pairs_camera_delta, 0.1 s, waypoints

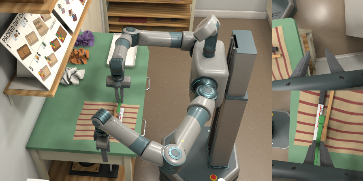R -91 56 1853, 2 73 69, -100 -5 8, 13. L -143 310 1570, 2 73 68, -11 68 -72, 50. Base. Camera 2195, -2 -73 -69

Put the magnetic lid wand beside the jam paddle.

R: position x=-1 y=+57 z=-42 rotation rx=+0.0 ry=-1.1 rz=-0.4 grip=-4 | L: position x=+0 y=+0 z=+0 rotation rx=+0.3 ry=-0.3 rz=-0.4 | base forward=+0 left=+0 turn_left=+0.0
